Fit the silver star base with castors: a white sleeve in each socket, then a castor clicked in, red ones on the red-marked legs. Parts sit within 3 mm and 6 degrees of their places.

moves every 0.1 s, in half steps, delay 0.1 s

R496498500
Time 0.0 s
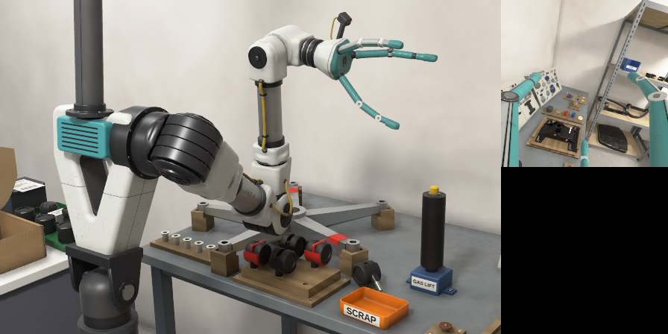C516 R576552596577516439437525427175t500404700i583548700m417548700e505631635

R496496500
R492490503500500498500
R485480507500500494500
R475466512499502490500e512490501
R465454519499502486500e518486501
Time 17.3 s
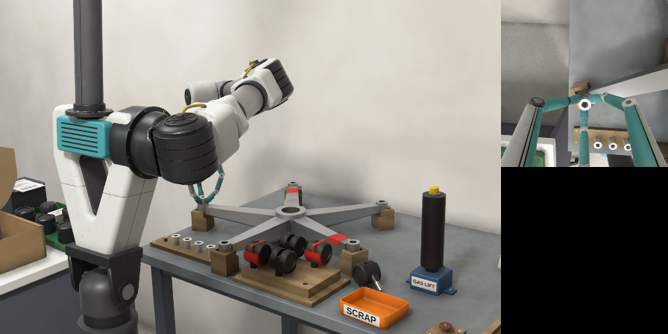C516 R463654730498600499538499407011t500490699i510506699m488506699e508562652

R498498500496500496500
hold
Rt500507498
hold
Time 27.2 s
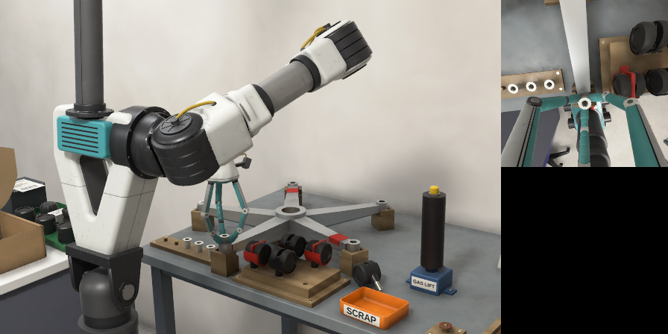C516 R480655655500600496523496403015t500486699i513507699m488507700e544540614

Ri508505500m491505500
Ri506503500
Rt500499501i501500501m498501501
R496492500m501499500
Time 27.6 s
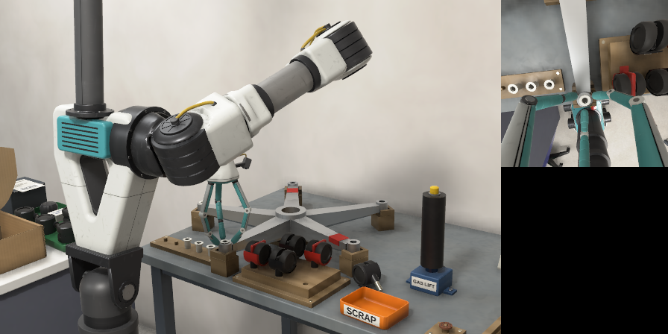C516 R480655655500600496523496403033t500478699i520512699m480512699e544540614

R496484500
R489476509500498500500i499500500e498486496
R476474524502496500500e485488513
R460482547502492500500e469492539
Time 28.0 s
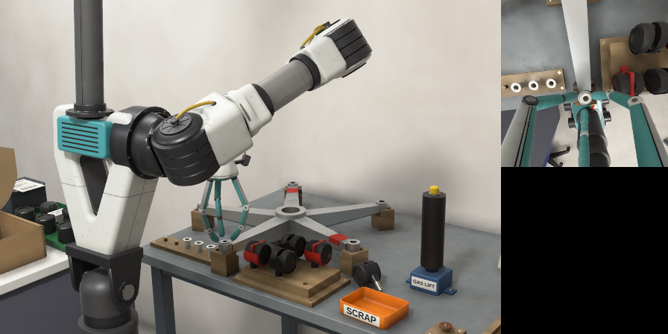C516 R480652656500600496523496403031t500478700i519511700m481511699e544539613

R443498569502490500500
R432514582502488500500
R429526586504486500500
R427532586504486500500
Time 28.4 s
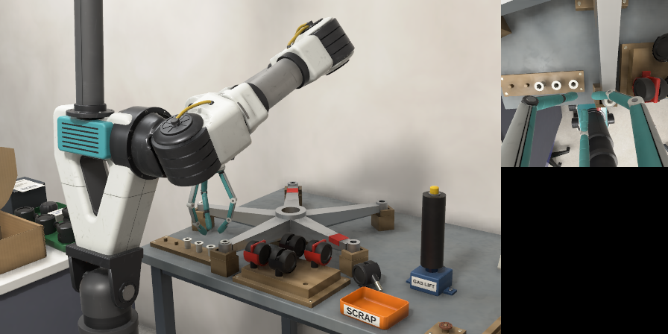C516 R471652667500600497529497404031t500478700i519511700m481511699e537539623

R428536584504486500500
R432536580504488502500
R441534569504490502500
R456524550504492500500
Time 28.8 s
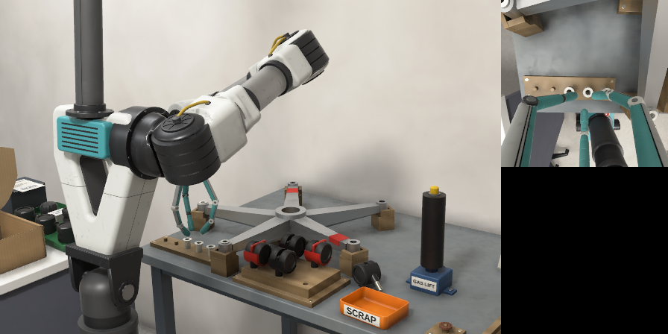C516 R459659682500600498536498407031t500478700i519511700m481511699e525546637

R474514526504496500500
hold
hold
hold
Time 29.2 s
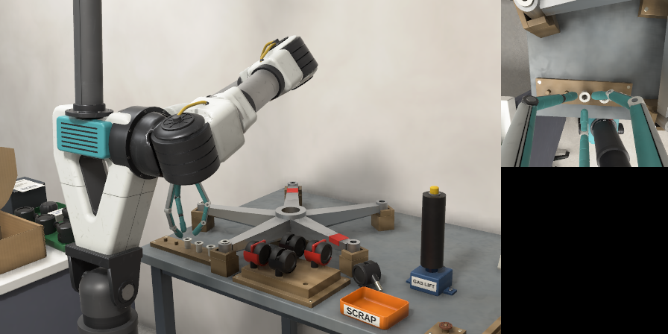C516 R454661687500600499539499408031t500478700i519511700m481511699e520549642

R500512500e500506502
R498526500e496512506
R498536500
R496536500
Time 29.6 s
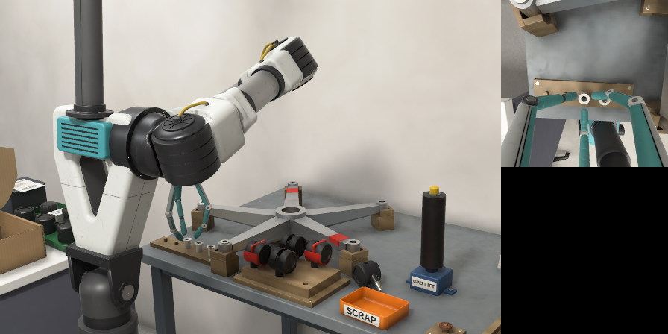C516 R455664687500600500539500408031t500478700i519511700m481511699e520550642

R498524500
R498512500
hold
hold
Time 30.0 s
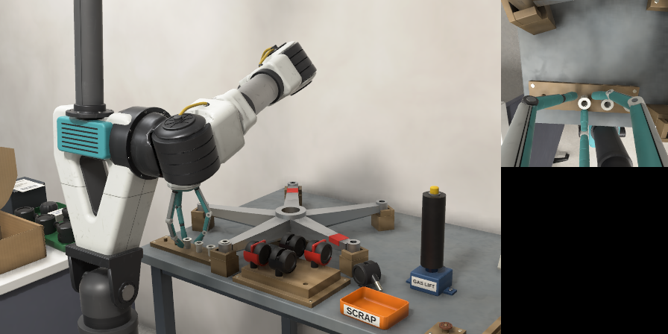C516 R455668687500600500539500408031t500478700i519511700m481511699e519553644

hold
Rt500506500i495497500m504498500
hold
Rt500506500i495497500m504498500
Rt500506500i495497500m504498500
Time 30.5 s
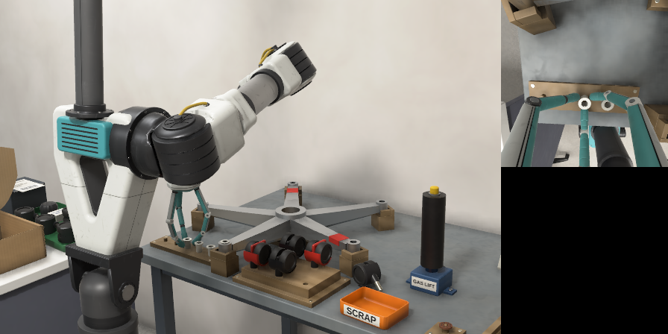C516 R455668687500600500539500408021t500484700i515509700m484509699e519553644

Rt500506500i495497500m504498500
Rt500506500i495497500m504498500
Rt500501499i499499499m504497500
Rt500505498i494496497m505497498
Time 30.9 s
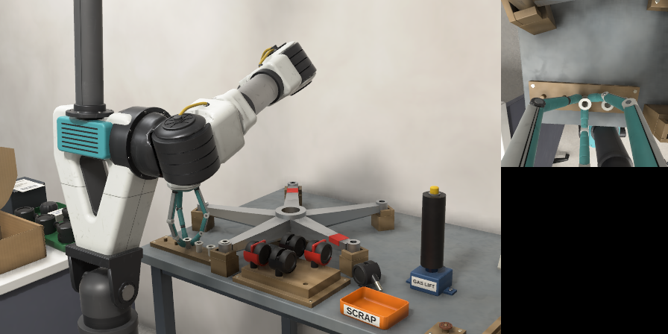C516 R455668687500600500539500408013t500489701i511507700m487507700e519553644

Rt500509496i489493495m510494496
Rt500511496i487492495m512494495
R498494498t500509497i489494496m509495496
R498484498
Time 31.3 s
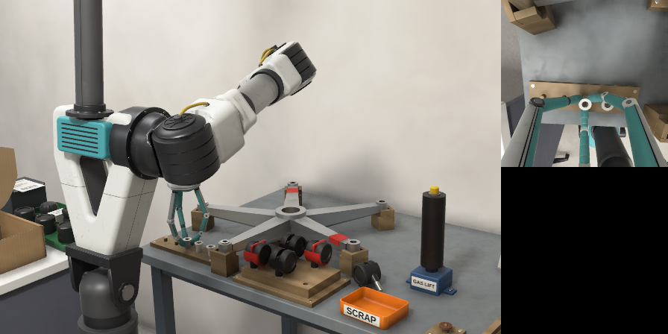C516 R455668687500600500539500408011t500490699i511506699m489507699e519553644

R498472498
R498462498
R507454508502500500500
R522446522504500502500
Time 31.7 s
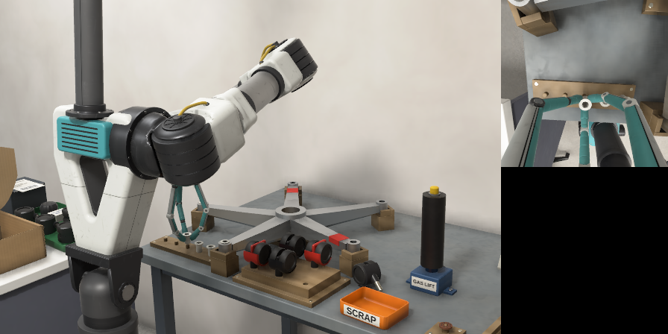C516 R455664687500600500539500408011t500490699i510507699m488507699e520551643

R543444543508502503500
R567448563510504503500
R584456576512504505500
R591462583514504505500t500507498i490492496m510495496e544506466
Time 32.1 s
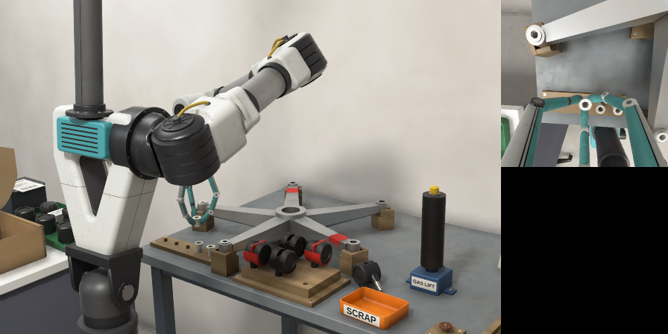C516 R463655695498600505537505407011t500490699i510507699m488507699e525547638

R595468585514504505500e538512473
R595472587516504503500e532516477
R595478587514504505500e531526482
R595482589514504505500
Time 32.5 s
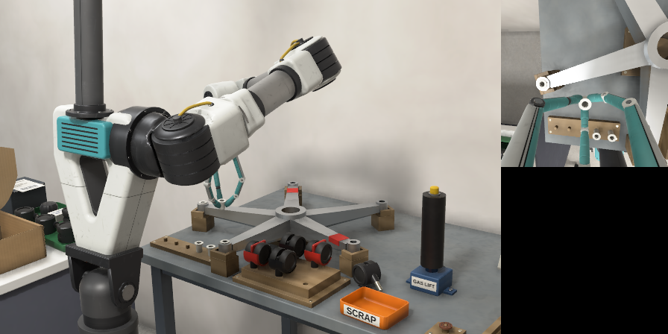C516 R479650710495599513535514407011t500489699i511506699m489507699e532549633

R597484587514506505500
R595486589516506505500
R589492583516504505500
R580500574514504503500
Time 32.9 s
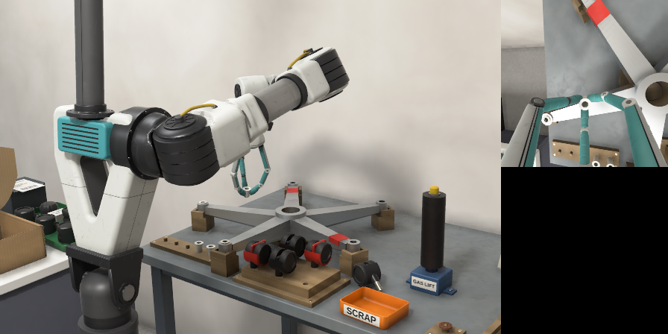C516 R496647726492597521532522408011t500489699i511506699m489507699e536554631

R560506553510502501500
R532504530
hold
hold
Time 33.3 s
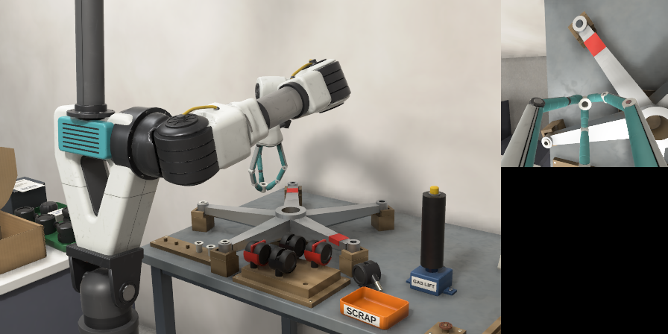C516 R506648735491596526530528409011t500489699i511506699m489507699e536560632

hold
R498498500 B501500500
B508497502
B520493506
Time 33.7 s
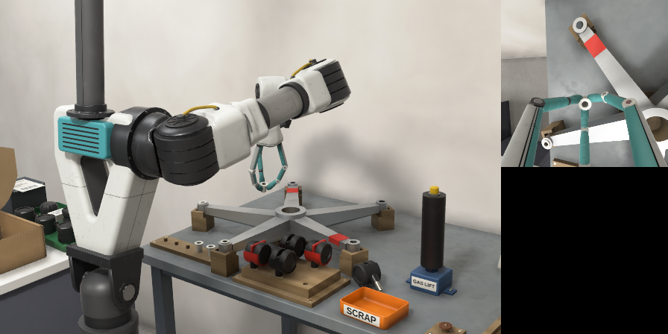C516 R506648736491596527530528409011t500489699i511506699m489507699e537560632

B534488510
B545484513
B553482515
B556481516
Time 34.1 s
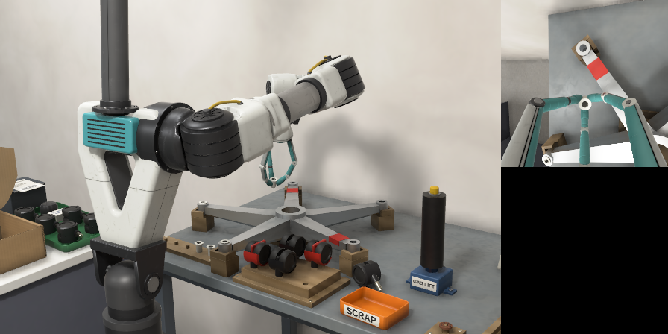C516 R515648748491596526533528410011t500489699i511506699m489507699e547561643

B554482515
B547485514
B537488511
B524492507
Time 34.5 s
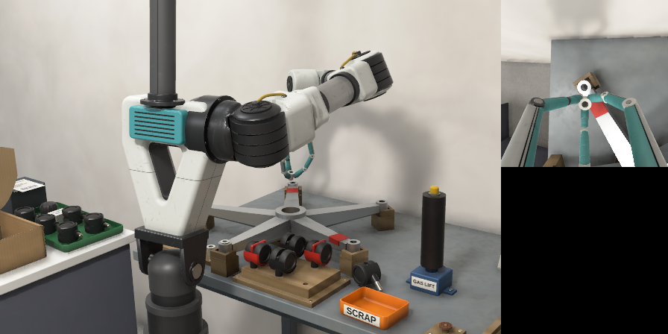C516 R527648765489596526537528411011t500489699i511506699m489507699e564560662

hold
hold
Ri489494496m509494497
hold
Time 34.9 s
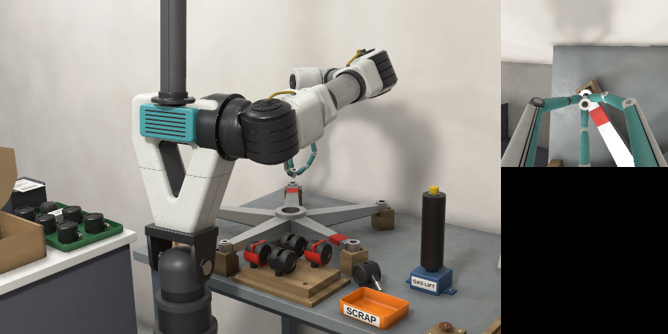C516 R528648768489596526538528412011t500489699i511506699m489507699e568560668

hold
hold
hold
hold
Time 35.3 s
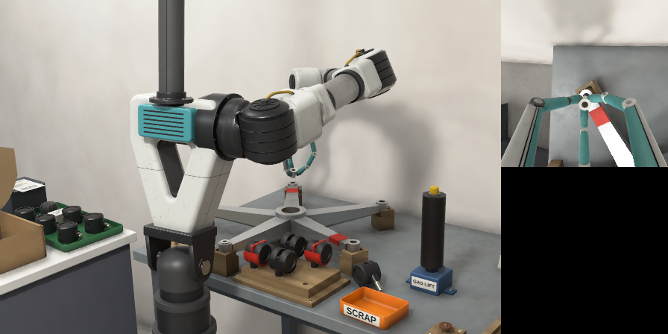C516 R528648768489596526538528412011t500490699i510507699m488506699e568560667

hold
R496514502498500500500
R496528506i491493496m510495496
R496532506
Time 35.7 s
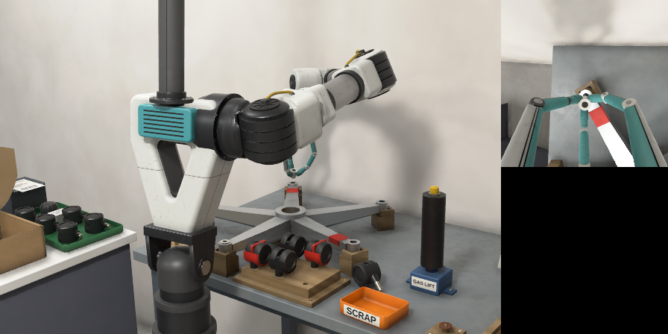C516 R528649768489596525538528412011t500490699i510507699m488506699e568561667

R496522504498500500500
R498510498
R498506496498500500500
R496502500485500493500
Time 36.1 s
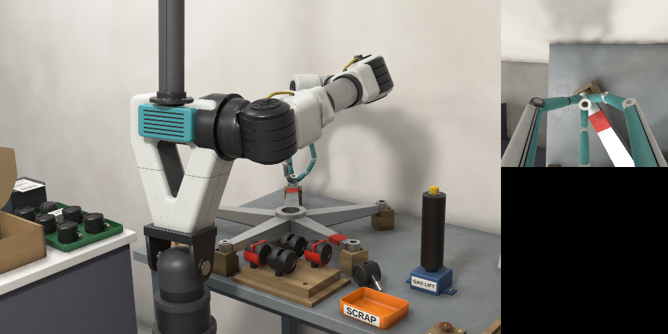C516 R528653769489596524538527411011t500489699i510506699m488507699e567564669

R495502508471500488500
R489502515461500483500
R489502517458500481500t500510497i489493496m511495496
R489500511471500486500t500511496i488492495m512494495
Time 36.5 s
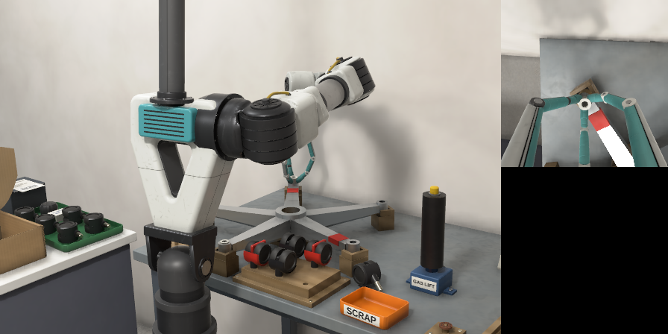C516 R528654769495600508539509408011t500489700i510506699m488506699e557566676

Rt500511496i487491495m514493495
Rt500509496i488491495m512493495
R500498498t500510497i486491495m513492495
hold
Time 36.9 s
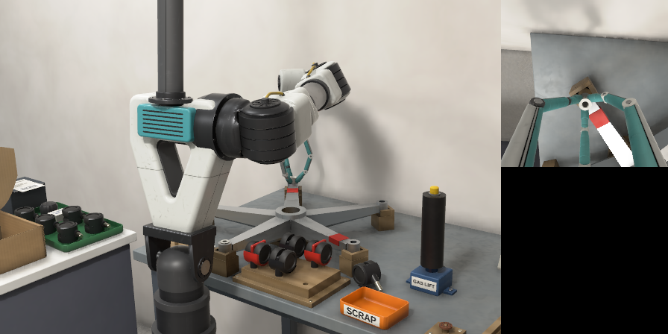C516 R528655770499600498539499408011t500490699i510506699m489507699e544569683

hold
Rt500511496
hold
Rt500505498i493495497m507496497
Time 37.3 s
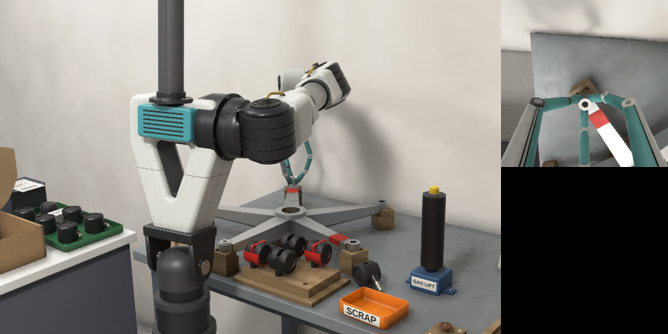C516 R528655770499600498539499408010t500490699i510506699m489507699e544569683

Rt500500501i500499500m501500500
Rt500499500i501500500m499500500
Rt500498500i501501500m499501500
Ri502501500m498501500
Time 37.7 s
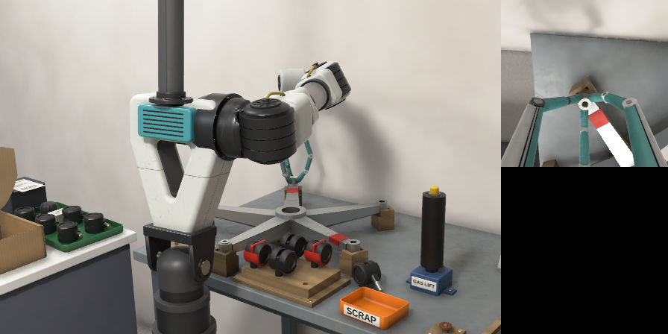C516 R528654770499600498539499408014t500488700i511507700m487507699e544569683

Rt500497500m498501500
Rt500491500i508505500m493504500
Ri510505500m495503500
Ri509505500m497502500
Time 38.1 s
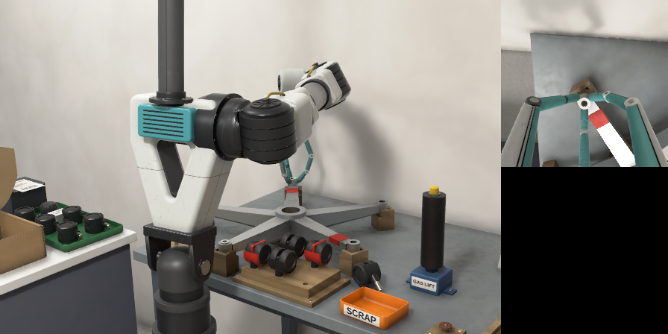C516 R528655770499600498539499408026t500481700i516509700m482510699e544569683

Ri502501500
R496492498i498499500
R496484498
R489472487
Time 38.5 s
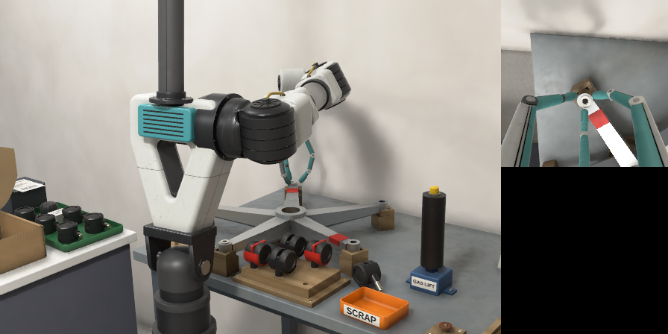C516 R528654770499600498539499408032t500478700i520511699m481511699e544569683

R475460464
R455460435
R437468409
R421480392
